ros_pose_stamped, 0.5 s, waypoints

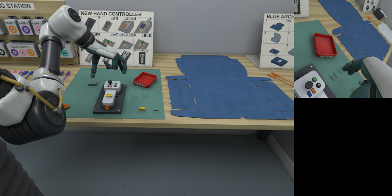R 392 -405 130, 0 0 -100, 23 -97 0, 96, tips 15 -12 123, 23 106 124, 6 106 125, -10 40 66, -21 39 60. Base. Camera -224 -463 458, 79 -12 -60, -14 -99 1
pose: {position: {x: 0.3917, y: -0.4050, z: 0.1304}, orientation: {x: -0.994, y: -0.114, z: 0.000, w: 0.002}}
gripper: {position: 0.0960}
thumb: {thumb_x: 0.0151, thumb_y: -0.0123, thumb_z: 0.1230}
index: {index_x: 0.0232, index_y: 0.1056, index_z: 0.1243}
middle: {middle_x: 0.0061, middle_y: 0.1063, middle_z: 0.1253}
ring: {ring_x: -0.0100, ring_y: 0.0404, ring_z: 0.0664}
little: {little_x: -0.0213, little_y: 0.0389, little_z: 0.0596}
base: {forward: 0.0000, left: 0.0000, turn_left: 0.000}

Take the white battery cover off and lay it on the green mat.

pose: {position: {x: 0.3913, y: -0.4050, z: 0.1074}, orientation: {x: -0.999, y: -0.039, z: 0.002, w: -0.001}}
gripper: {position: 0.0708}
thumb: {thumb_x: 0.0152, thumb_y: 0.0054, thumb_z: 0.1245}
index: {index_x: 0.0241, index_y: 0.0857, index_z: 0.1254}
middle: {middle_x: 0.0061, middle_y: 0.0887, middle_z: 0.1254}
ring: {ring_x: -0.0101, ring_y: 0.0406, ring_z: 0.0664}
little: {little_x: -0.0205, little_y: 0.0387, little_z: 0.0601}
base: {forward: 0.0001, left: 0.0001, turn_left: 0.000}
